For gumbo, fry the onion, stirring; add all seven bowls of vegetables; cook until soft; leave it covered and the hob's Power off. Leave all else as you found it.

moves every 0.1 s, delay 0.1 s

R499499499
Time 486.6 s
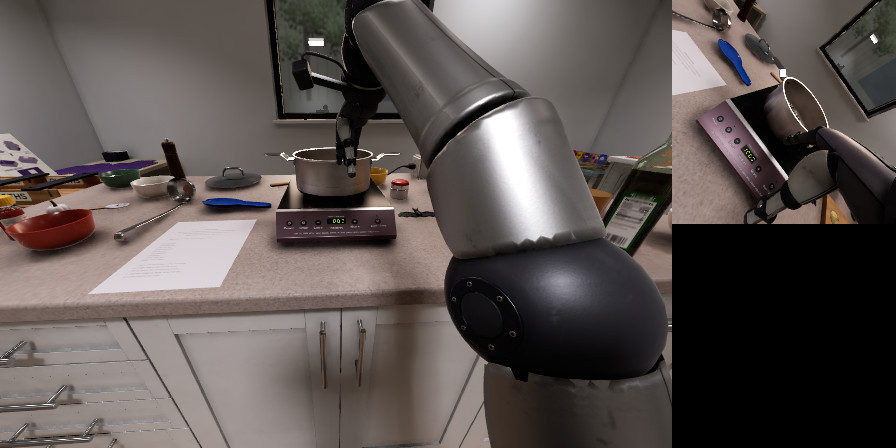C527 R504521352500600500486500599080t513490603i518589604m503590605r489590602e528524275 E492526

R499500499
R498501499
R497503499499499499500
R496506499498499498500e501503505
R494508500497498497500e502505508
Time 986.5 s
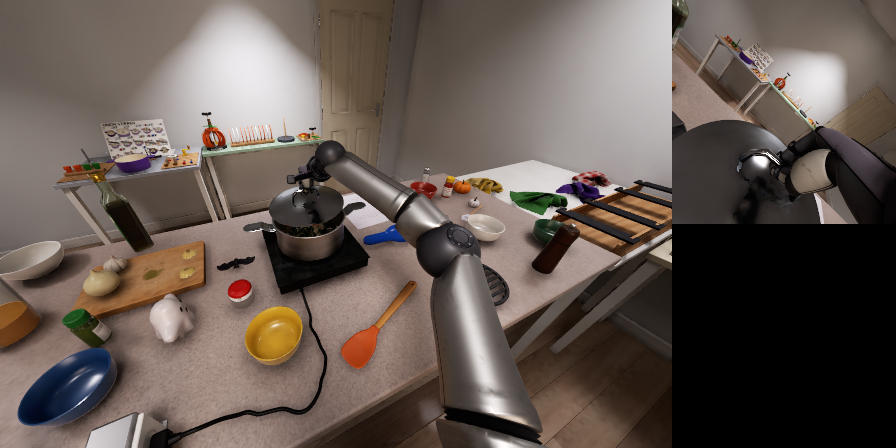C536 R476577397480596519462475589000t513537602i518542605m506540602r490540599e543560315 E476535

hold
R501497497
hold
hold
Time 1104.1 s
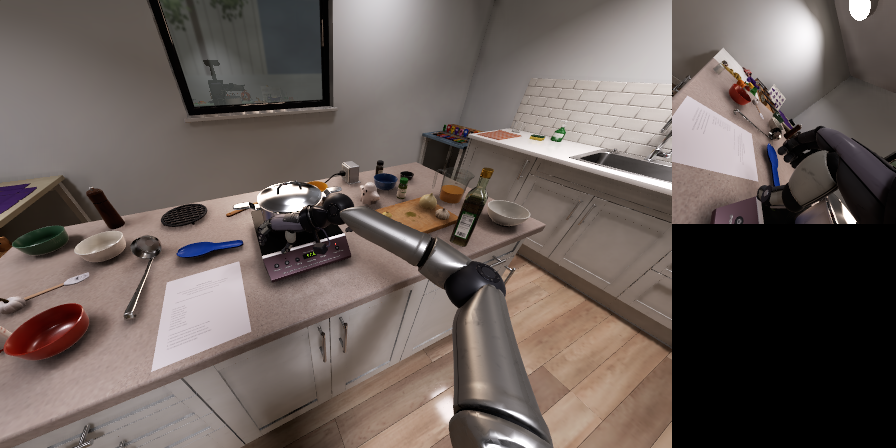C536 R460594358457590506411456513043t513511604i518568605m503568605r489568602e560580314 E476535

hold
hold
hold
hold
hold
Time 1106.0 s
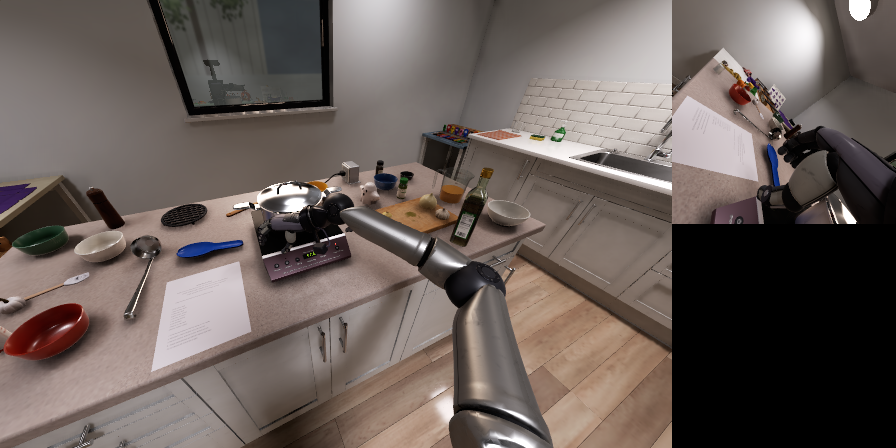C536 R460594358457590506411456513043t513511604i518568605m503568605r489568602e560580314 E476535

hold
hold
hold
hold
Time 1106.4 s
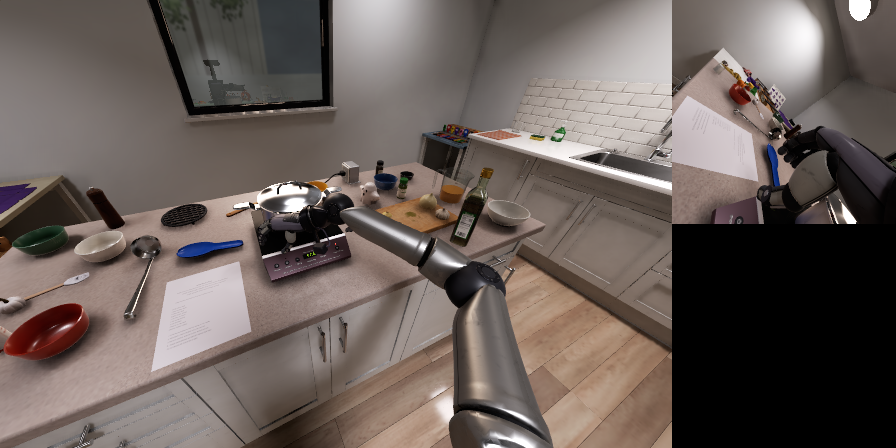C536 R460594358457590506411457513043t513511604i518568605m503568605r489568602e560580314 E476535

hold
hold
hold
hold
hold
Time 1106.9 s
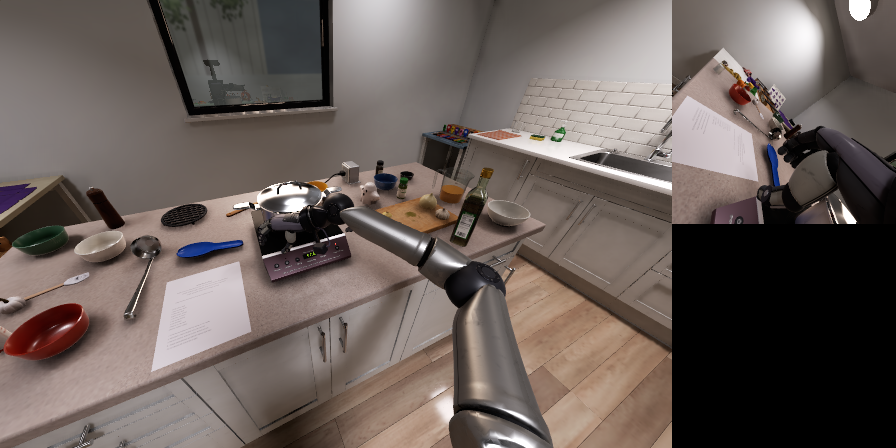C536 R460594358457590506411457513043t513511604i518568605m503568605r489568602e560580314 E476535

hold
hold
hold
hold
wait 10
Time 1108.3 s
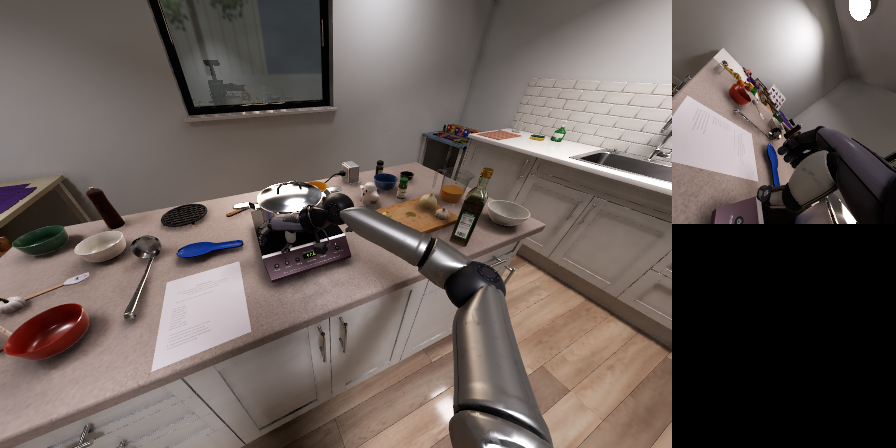C536 R460594358457590506411457513043t513511604i518568605m503568605r489568602e560580314 E476535

hold
hold
hold
hold
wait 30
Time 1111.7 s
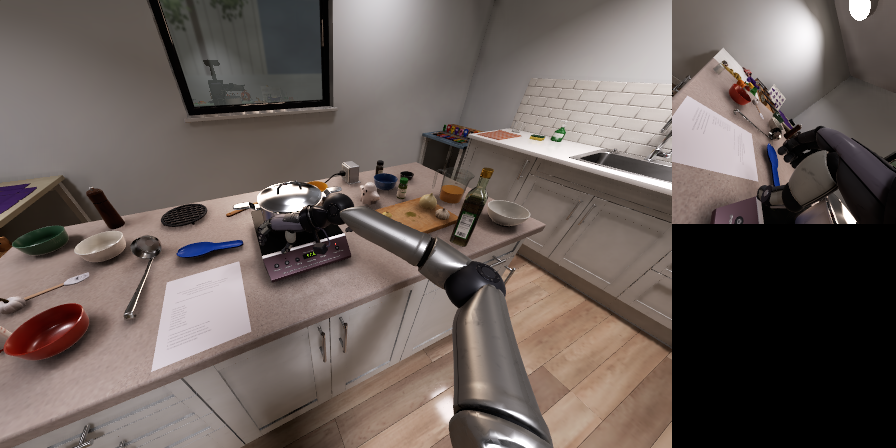C536 R460594358457590506411456513043t513511604i518568605m503568605r489568602e560580314 E476535

hold
hold
hold
hold
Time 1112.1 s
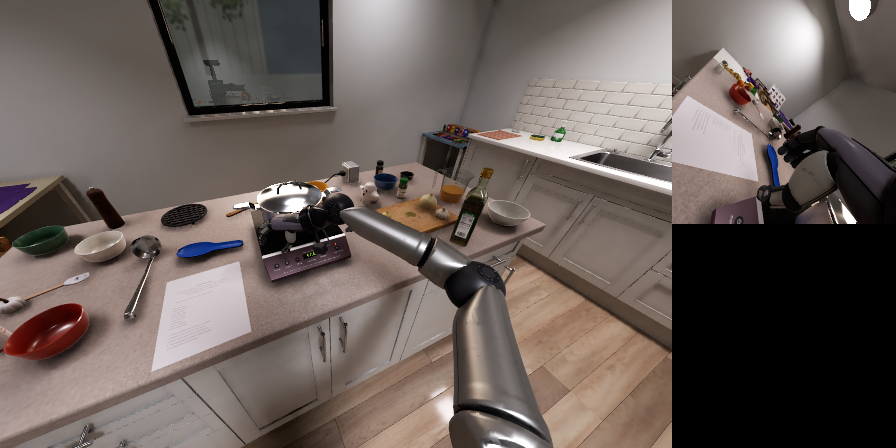C536 R460594358457590506411457513043t513511604i518568605m503568605r489568602e560580314 E476535

hold
hold
hold
hold
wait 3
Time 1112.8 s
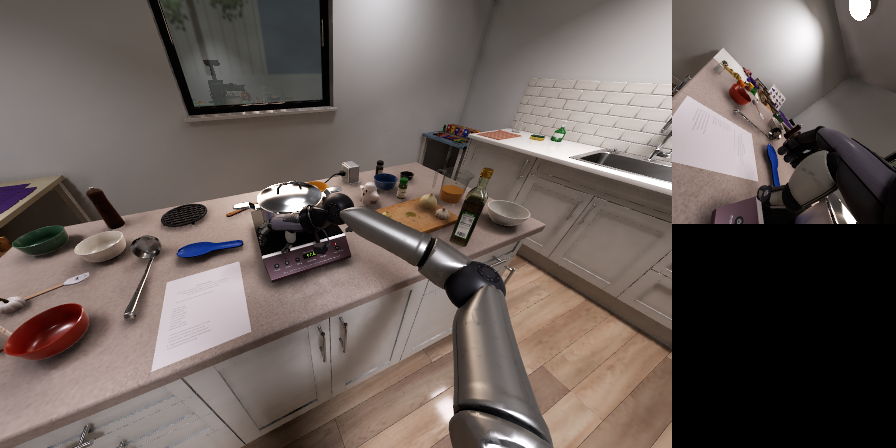C536 R460594358457590506411456513043t513511604i518568605m503568605r489568602e560580314 E476535

hold
hold
hold
hold
hold
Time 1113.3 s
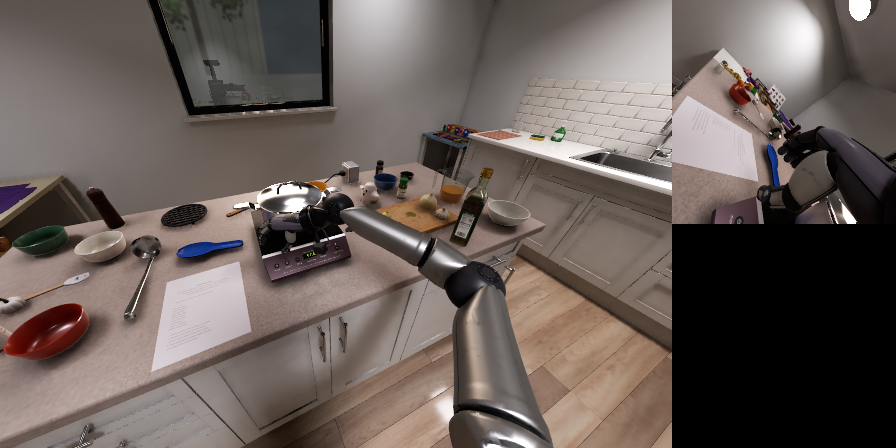C536 R460594358457590506411457513043t513511604i518568605m503568605r489568602e560580314 E476535

hold
hold
hold
hold
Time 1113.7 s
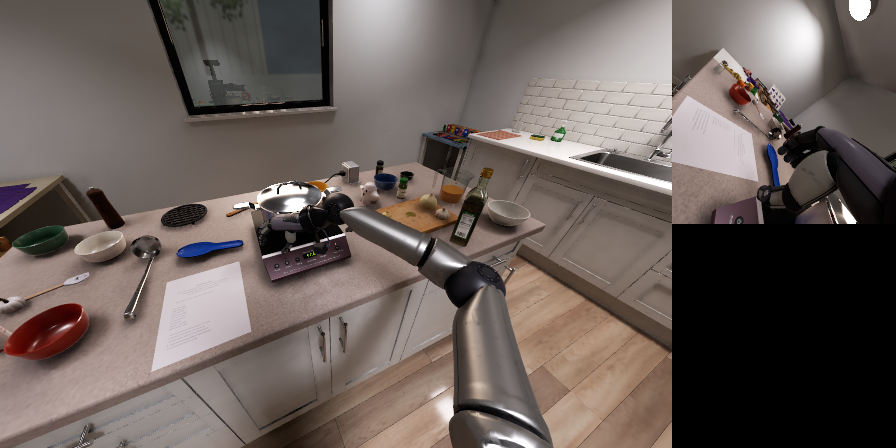C536 R460594358457590506411457513043t513511604i518568605m503568605r489568602e560580314 E476535

hold
hold
hold
hold
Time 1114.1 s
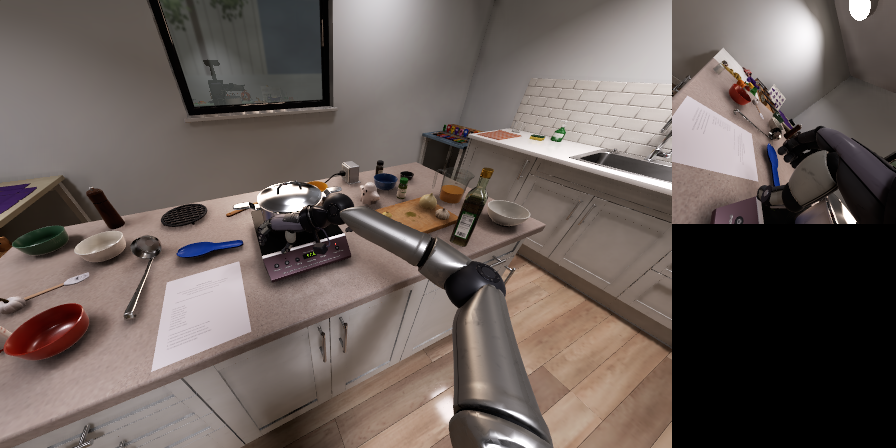C536 R460594358457590506411457513043t513511604i518568605m503568605r489568602e560580314 E476535

hold
hold
hold
hold
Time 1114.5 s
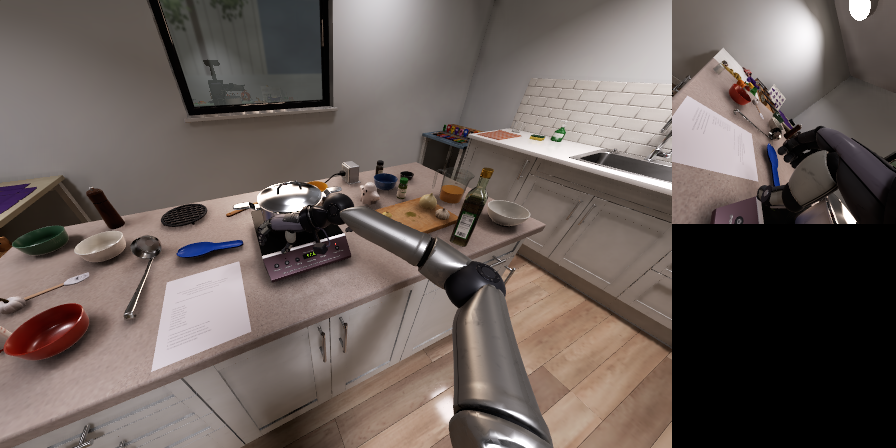C536 R460594358457590506411457513043t513511604i518568605m503568605r489568602e560580314 E476535

hold
hold
hold
hold
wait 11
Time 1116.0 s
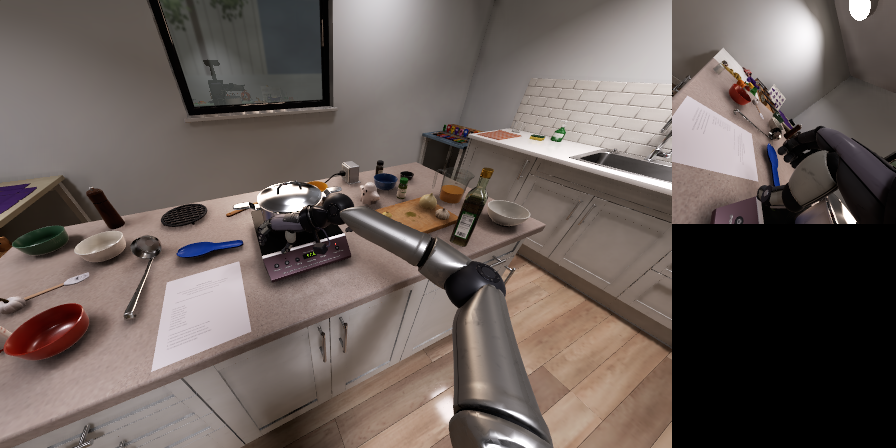C536 R460594358457590506411456513043t513511604i518568605m503568605r489568602e560580314 E476535

hold
hold
hold
hold
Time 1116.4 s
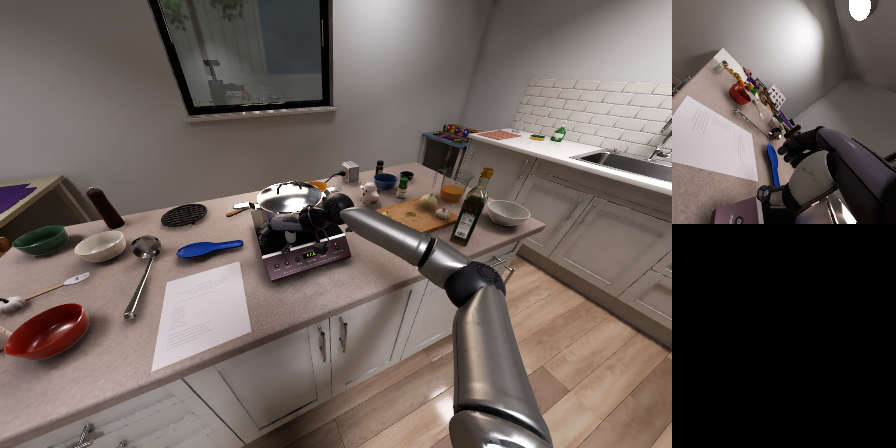C536 R460594358457590506411456513043t513511604i518568605m503568605r489568602e560580314 E476535

hold
hold
hold
hold
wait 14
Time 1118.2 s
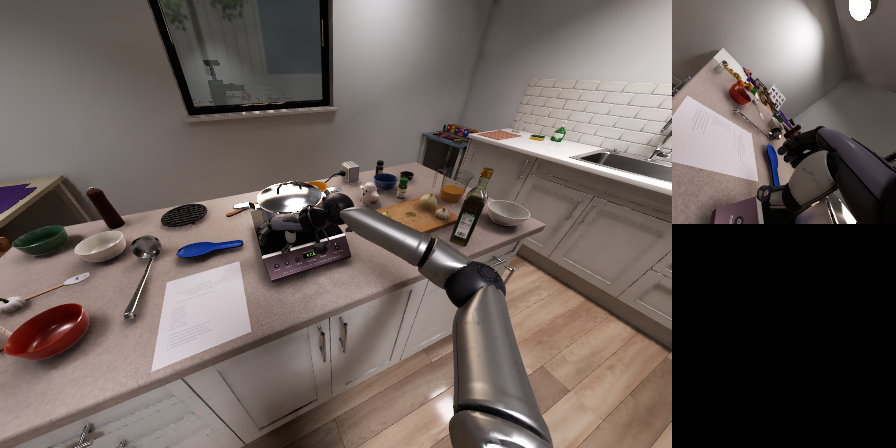C536 R460594358457590506411456513043t513511604i518568605m503568605r489568602e560580314 E476535

hold
hold
hold
hold
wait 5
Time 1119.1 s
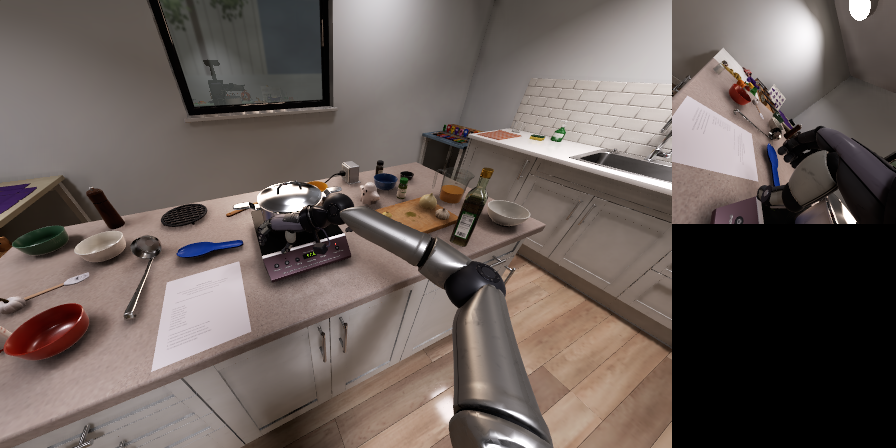C536 R460594358457590506411457513043t513511604i518568605m503568605r489568602e560580314 E476535

hold
hold
hold
hold
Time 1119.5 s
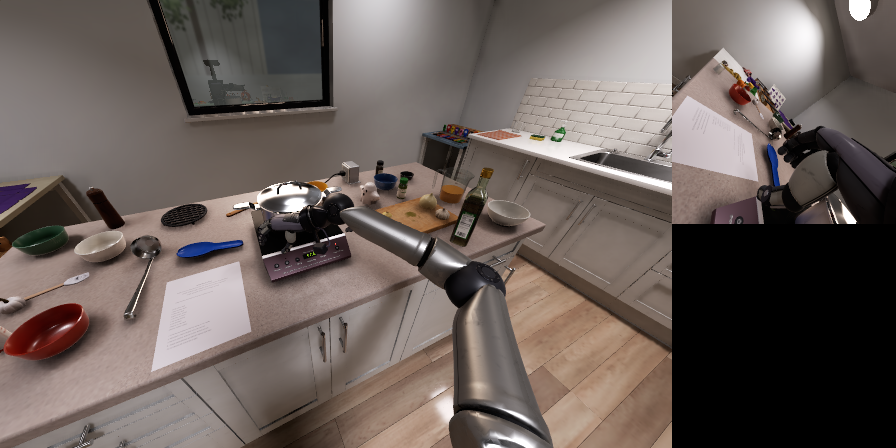C536 R460594358457590506411457513043t513511604i518568605m503568605r489568602e560580314 E476535

hold
hold
hold
hold
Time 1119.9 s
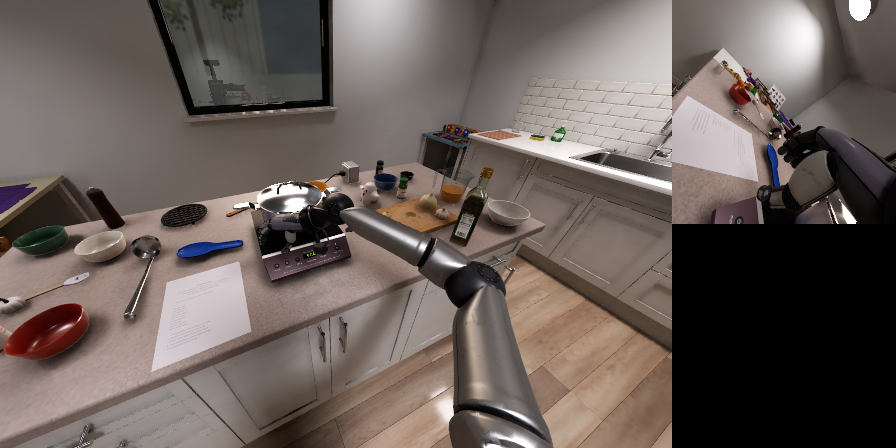C536 R460594358457590506411457513043t513511604i518568605m503568605r489568602e560580314 E476535

hold
hold
hold
hold
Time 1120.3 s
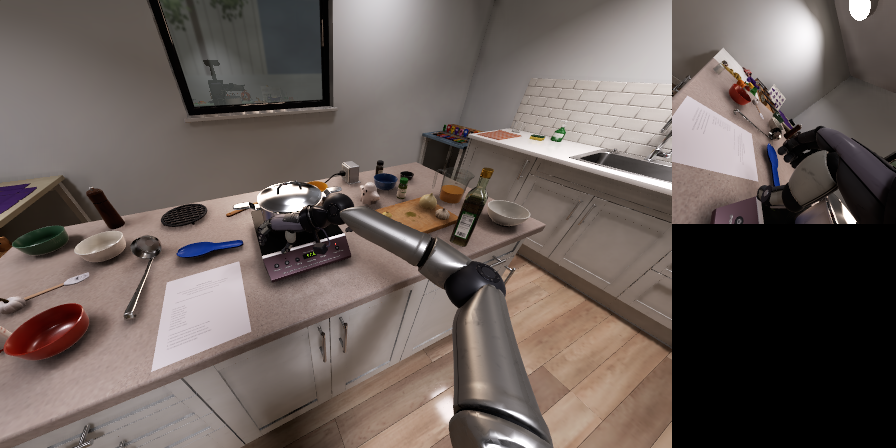C536 R460594358457590506411457513043t513511604i518568605m503568605r489568602e560580314 E476535

hold
hold
hold
hold
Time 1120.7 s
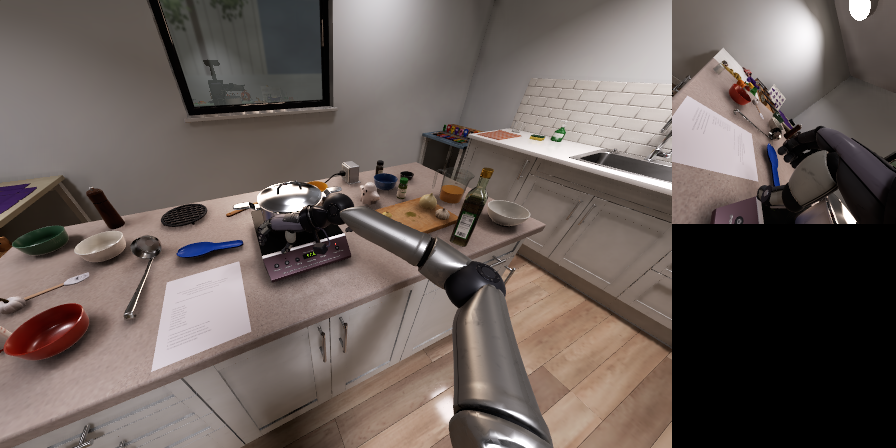C536 R460594358457590506411456513043t513511604i518568605m503568605r489568602e560580314 E476535

hold
hold
hold
hold
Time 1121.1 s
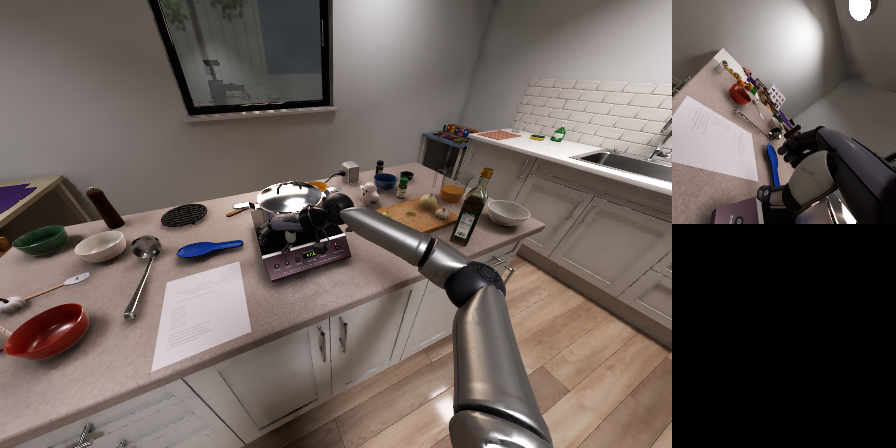C536 R460594358457590506411456513043t513511604i518568605m503568605r489568602e560580314 E476535

hold
hold
hold
hold
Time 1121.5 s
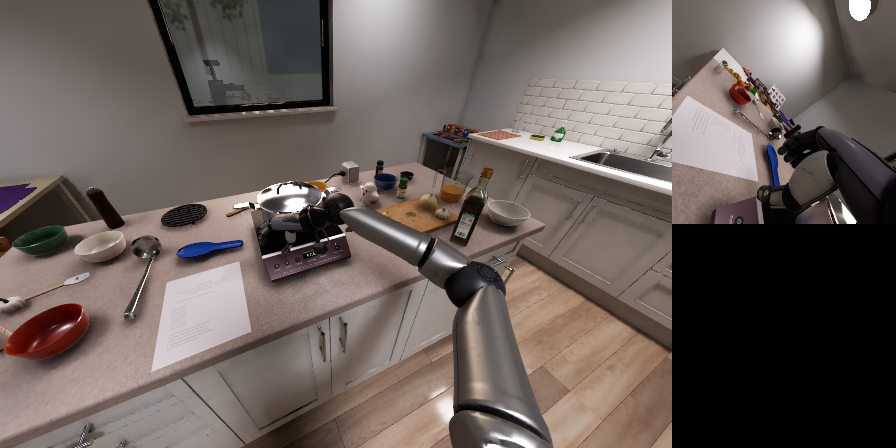C536 R460594358457590506411457513043t513511604i518568605m503568605r489568602e560580314 E476535

hold
hold
hold
hold
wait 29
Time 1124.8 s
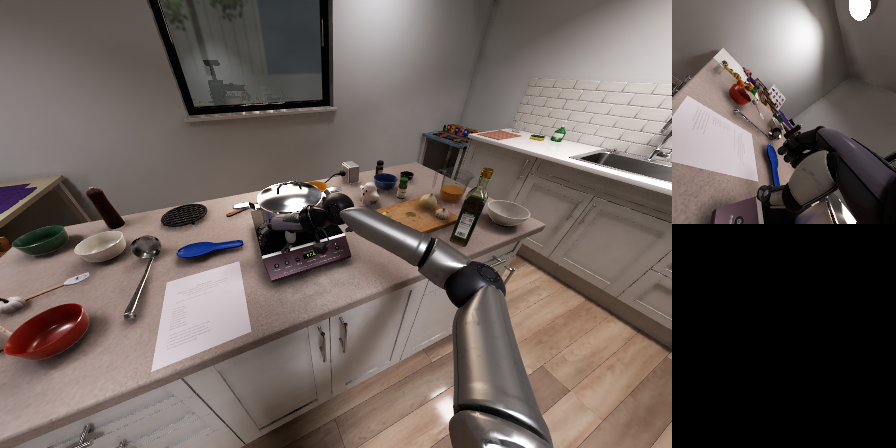C536 R460594358457590506411456513043t513511604i518568605m503568605r489568602e560580314 E476535

hold
hold
hold
hold
hold
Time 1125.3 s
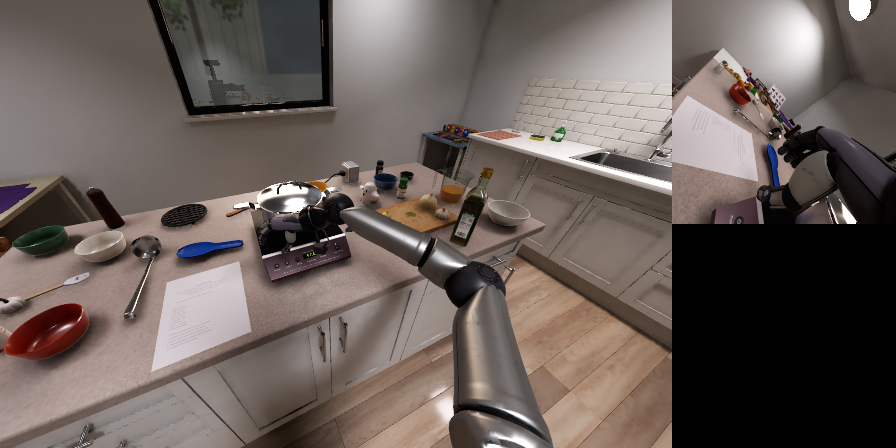C536 R460594358457590506411457513043t513511604i518568605m503568605r489568602e560580314 E476535

hold
hold
hold
hold
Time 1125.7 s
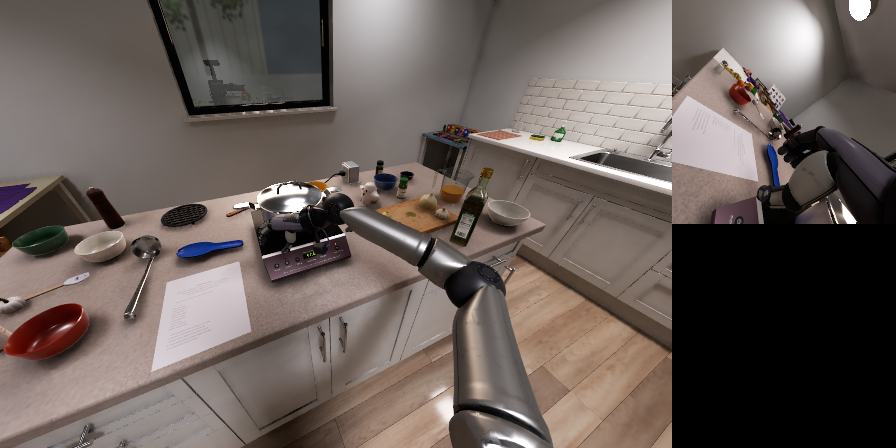C536 R460594358457590506411457513043t513511604i518568605m503568605r489568602e560580314 E476535

hold
hold
hold
hold
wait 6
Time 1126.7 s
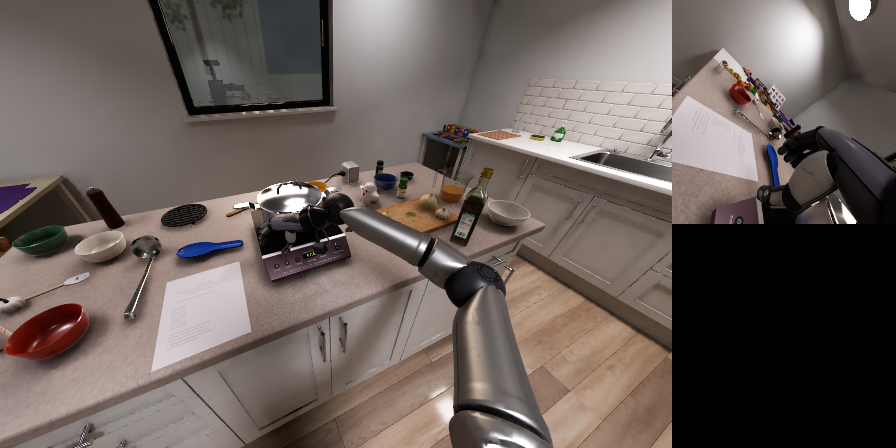C536 R460594358457590506411456513043t513511604i518568605m503568605r489568602e560580314 E476535

hold
hold
hold
hold
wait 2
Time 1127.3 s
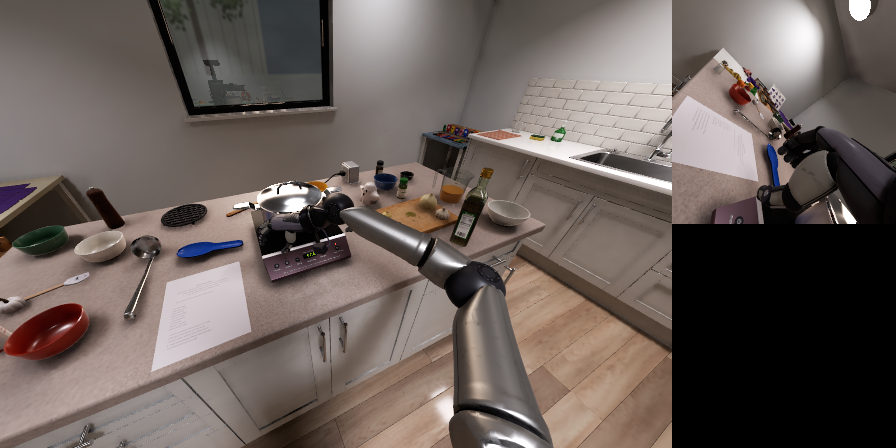C536 R460594358457590506411456513043t513511604i518568605m503568605r489568602e560580314 E476535

hold
hold
hold
hold
hold
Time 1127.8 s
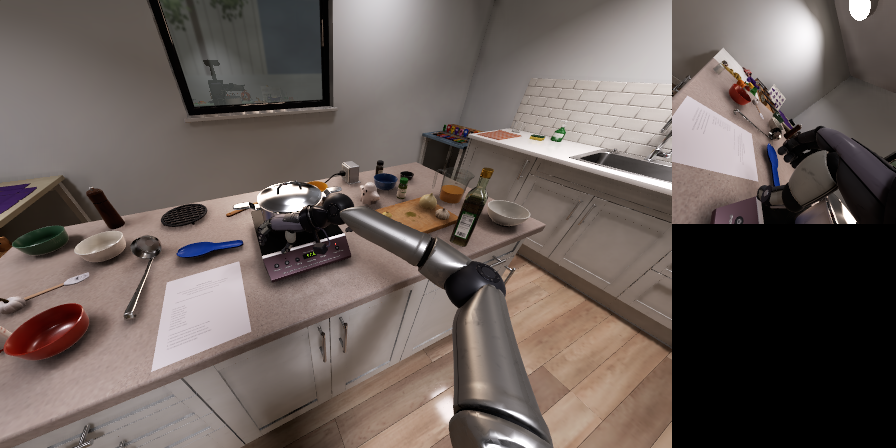C536 R460594358457590506411457513043t513511604i518568605m503568605r489568602e560580314 E476535

hold
hold
hold
hold
hold
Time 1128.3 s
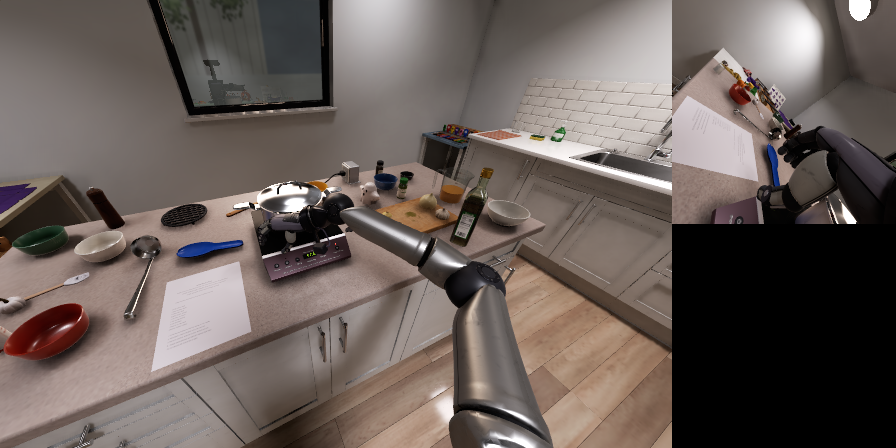C536 R460594358457590506411457513043t513511604i518568605m503568605r489568602e560580314 E476535

hold
hold
hold
hold
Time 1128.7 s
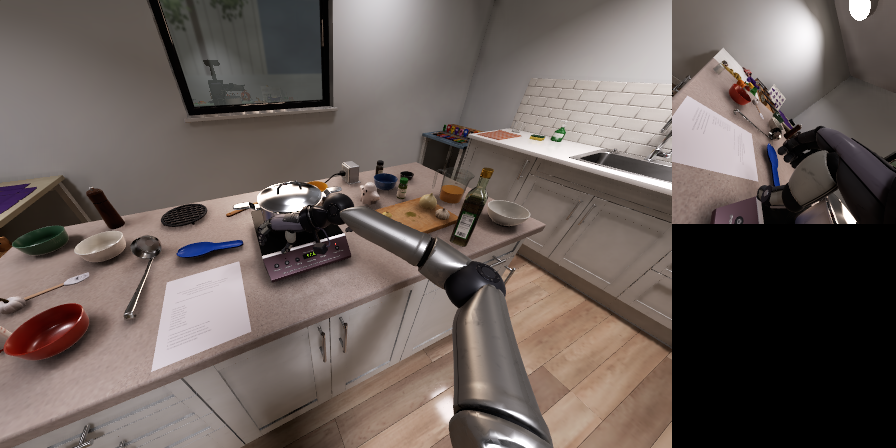C536 R460594358457590506411456513043t513511604i518568605m503568605r489568602e560580314 E476535

hold
hold
hold
hold
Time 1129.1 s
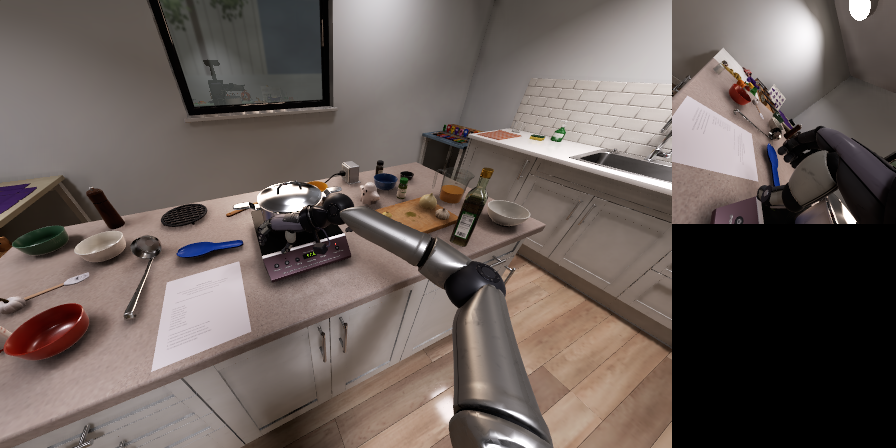C536 R460594358457590506411456513043t513511604i518568605m503568605r489568602e560580314 E476535

hold
hold
hold
hold
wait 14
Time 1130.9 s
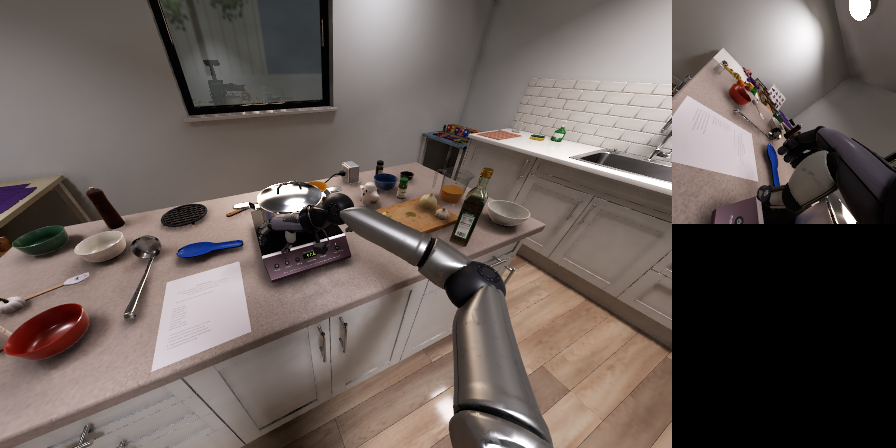C536 R460594358457590506411456513043t513511604i518568605m503568605r489568602e560580314 E476535

hold
hold
hold
hold
hold
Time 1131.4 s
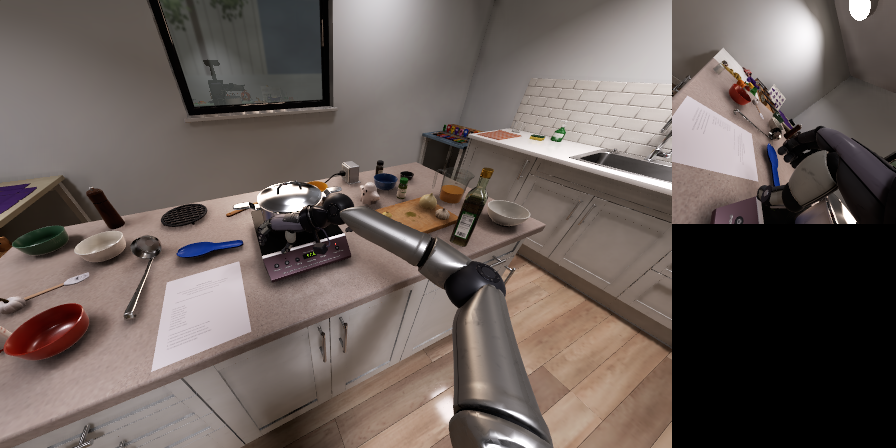C536 R460594358457590506411456513043t513511604i518568605m503568605r489568602e560580314 E476535

hold
hold
hold
hold
hold
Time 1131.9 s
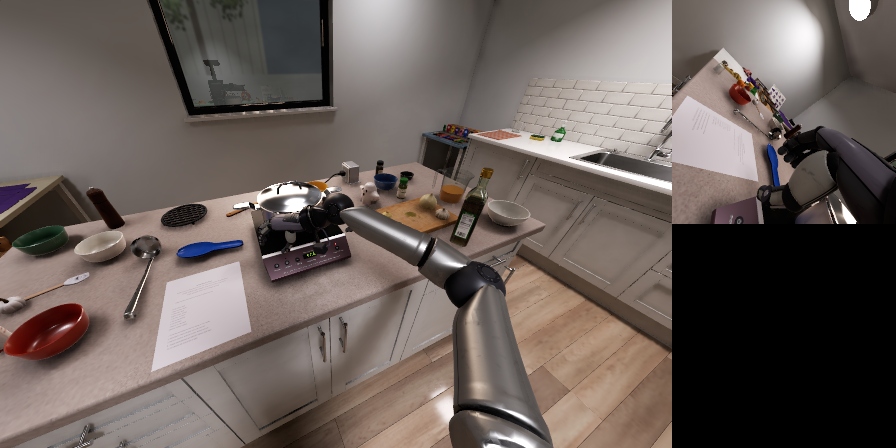C536 R460594358457590506411456513043t513511604i518568605m503568605r489568602e560580314 E476535

hold
hold
hold
hold
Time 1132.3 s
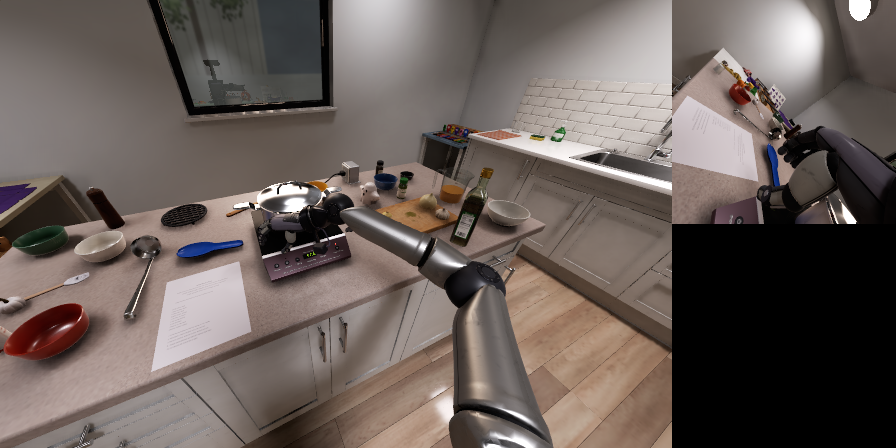C536 R460594358457590506411457513043t513511604i518568605m503568605r489568602e560580314 E476535

hold
hold
hold
hold
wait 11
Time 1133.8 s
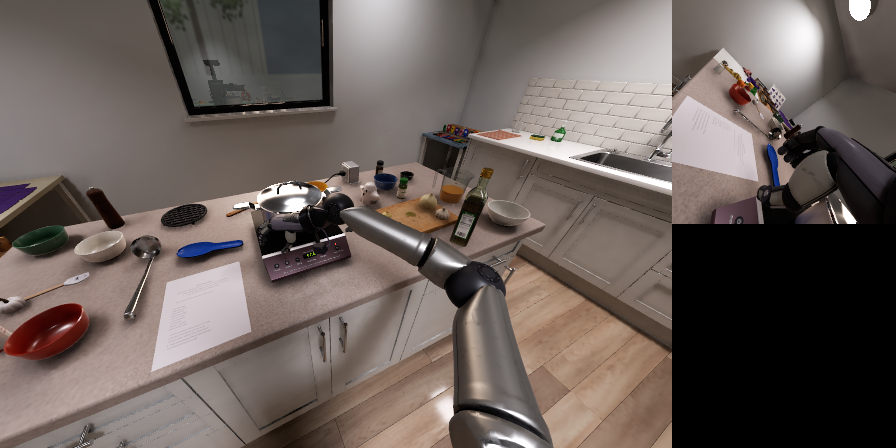C536 R460594358457590506411456513043t513511604i518568605m503568605r489568602e560580314 E476535

hold
hold
hold
hold
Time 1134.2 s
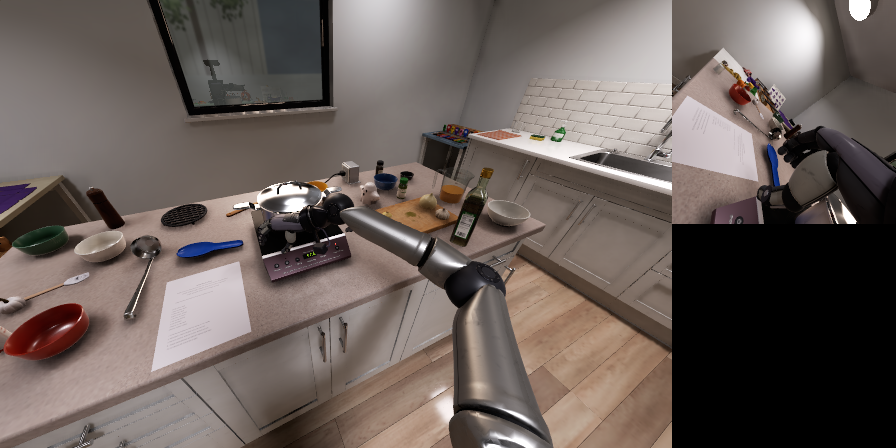C536 R460594358457590506411456513043t513511604i518568605m503568605r489568602e560580314 E476535

hold
hold
hold
hold
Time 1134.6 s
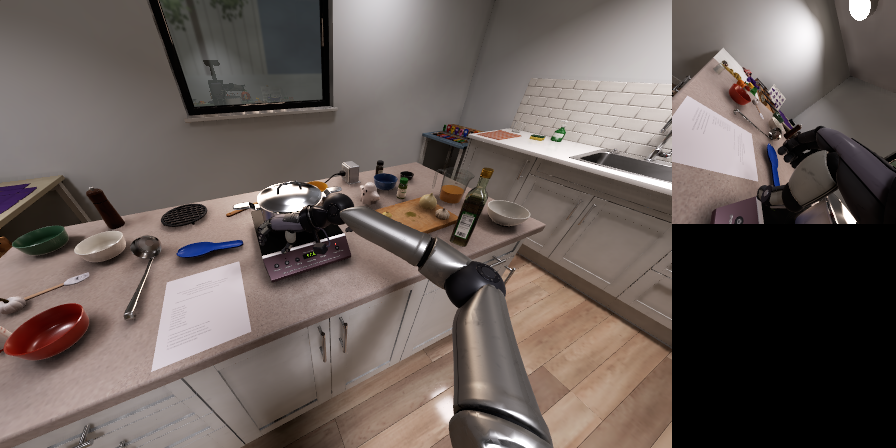C536 R460594358457590506411456513043t513511604i518568605m503568605r489568602e560580314 E476535

hold
hold
hold
hold
hold
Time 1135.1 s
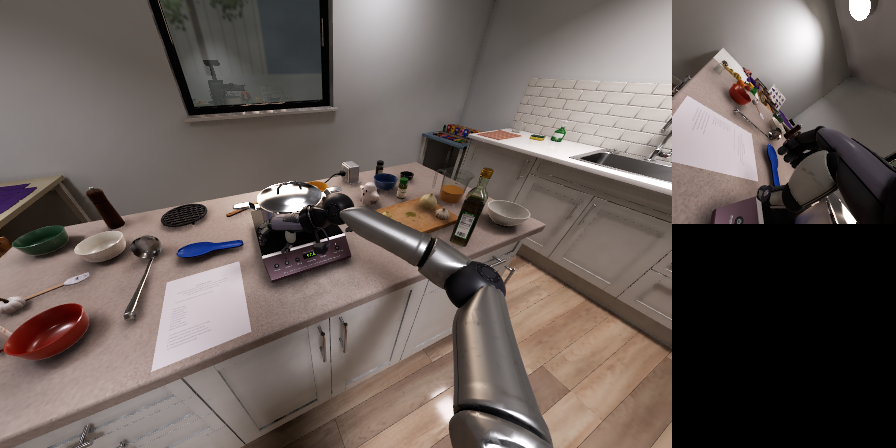C536 R460594358457590506411457513043t513511604i518568605m503568605r489568602e560580314 E476535

hold
hold
hold
hold
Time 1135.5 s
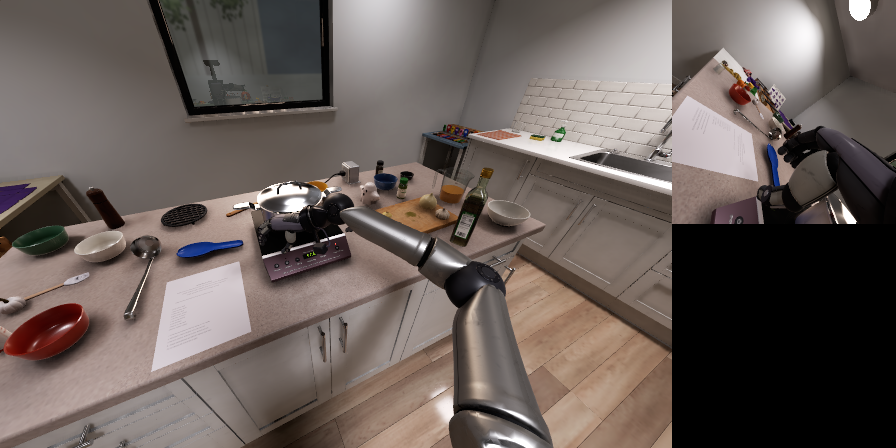C536 R460594358457590506411457513043t513511604i518568605m503568605r489568602e560580314 E476535

hold
hold
hold
hold
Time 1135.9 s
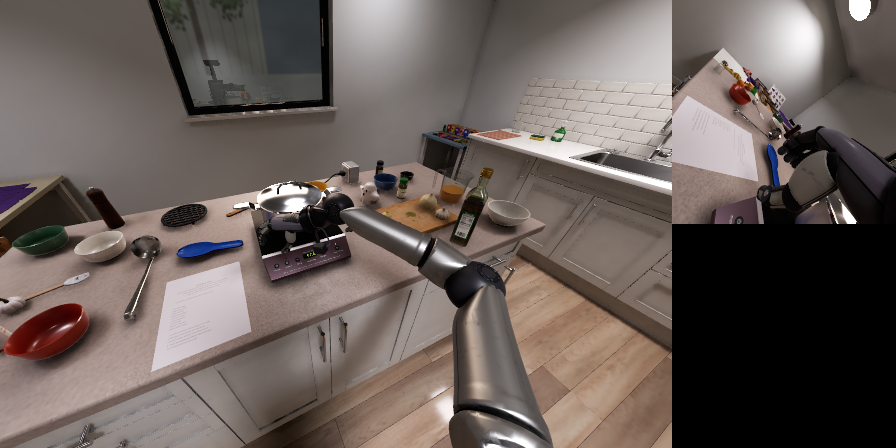C536 R460594358457590506411457513043t513511604i518568605m503568605r489568602e560580314 E476535

hold
hold
hold
hold
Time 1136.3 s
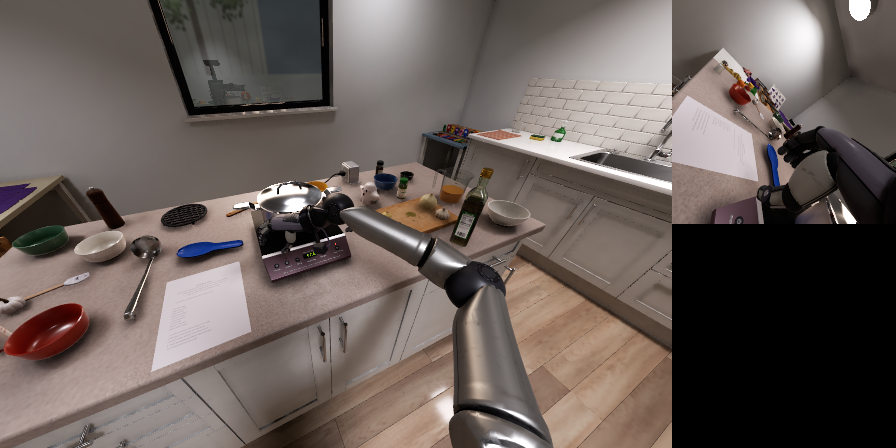C536 R460594358457590506411457513043t513511604i518568605m503568605r489568602e560580314 E476535

hold
hold
hold
hold
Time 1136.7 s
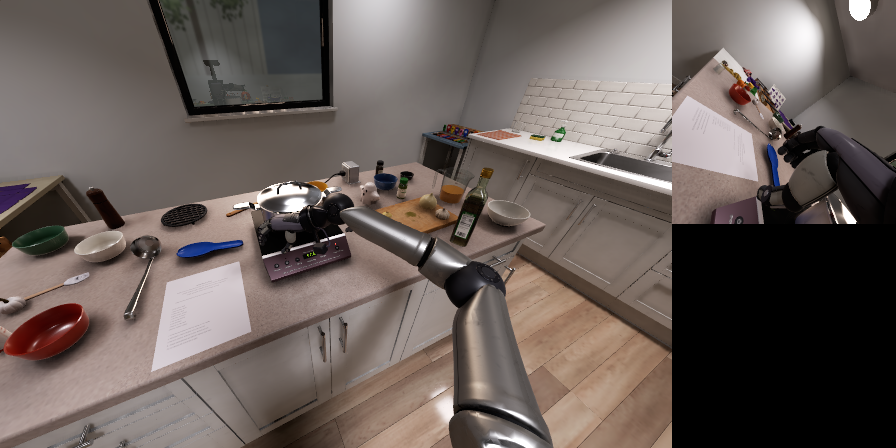C536 R460594358457590506411456513043t513511604i518568605m503568605r489568602e560580314 E476535

hold
hold
hold
hold
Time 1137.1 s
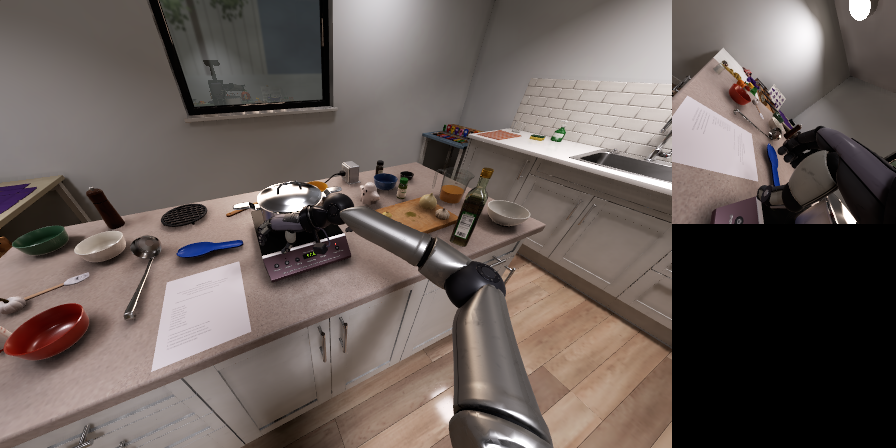C536 R460594358457590506411456513043t513511604i518568605m503568605r489568602e560580314 E476535

hold
hold
hold
hold
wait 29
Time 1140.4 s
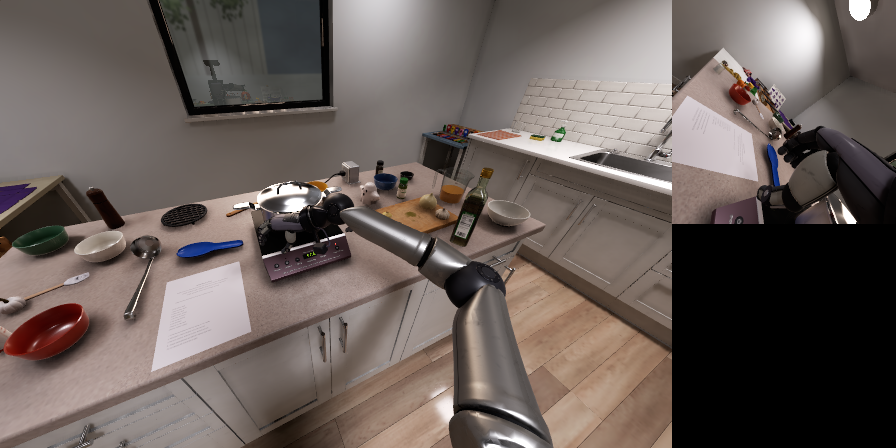C536 R460594358457590506411457513043t513511604i518568605m503568605r489568602e560580314 E476535

hold
hold
hold
hold
hold
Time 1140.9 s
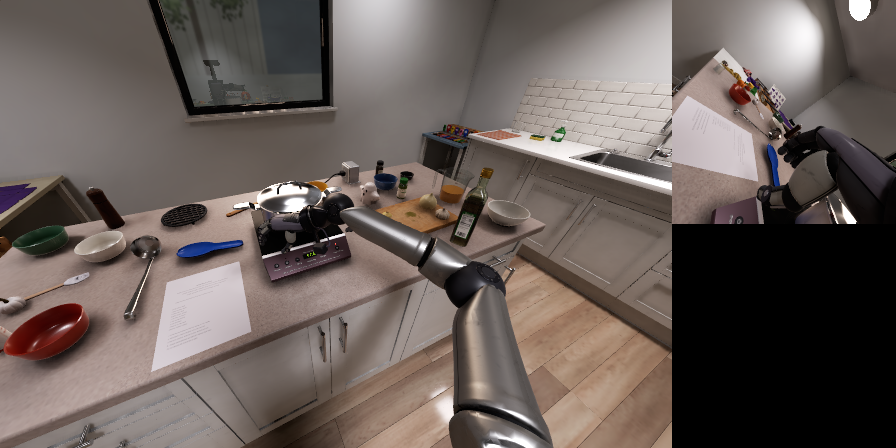C536 R460594358457590506411457513043t513511604i518568605m503568605r489568602e560580314 E476535

hold
hold
hold
hold
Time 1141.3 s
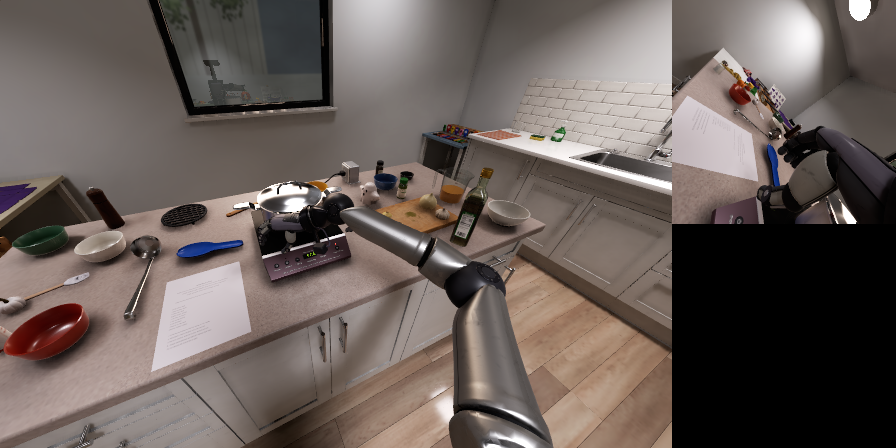C536 R460594358457590506411456513043t513511604i518568605m503568605r489568602e560580314 E476535

hold
hold
hold
hold
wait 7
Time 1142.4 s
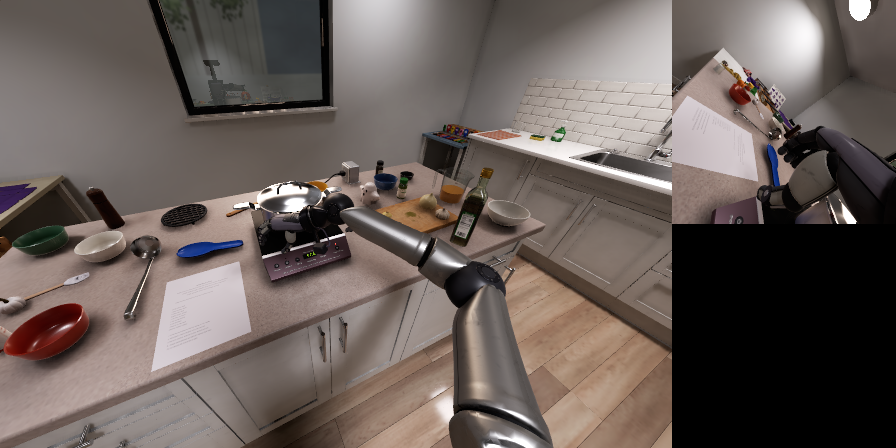C536 R460594358457590506411456513043t513511604i518568605m503568605r489568602e560580314 E476535

hold
hold
hold
hold
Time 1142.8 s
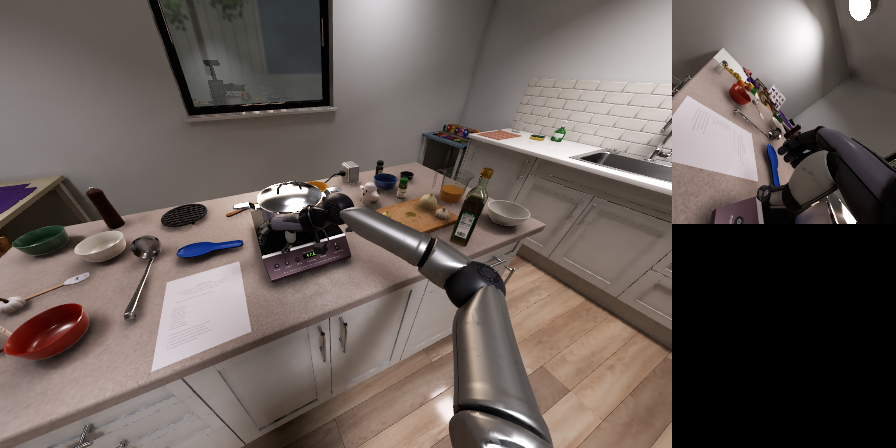C536 R460594358457590506411456513043t513511604i518568605m503568605r489568602e560580314 E476535

hold
hold
hold
hold
hold
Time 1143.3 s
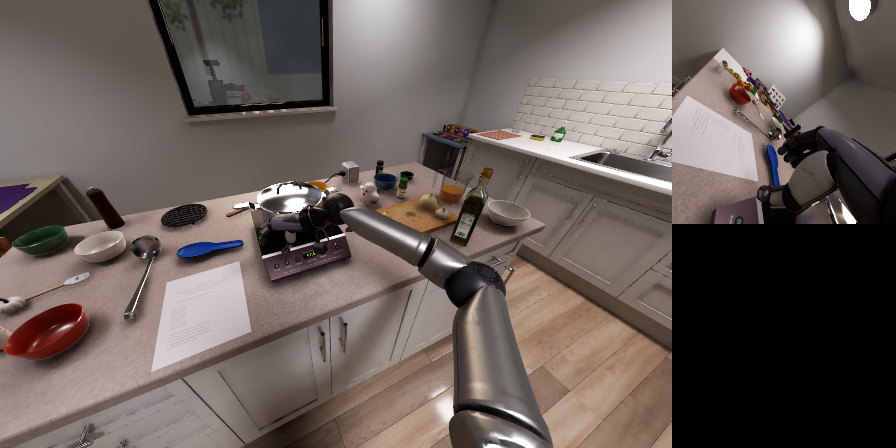C536 R460594358457590506411457513043t513511604i518568605m503568605r489568602e560580314 E476535

hold
hold
hold
hold
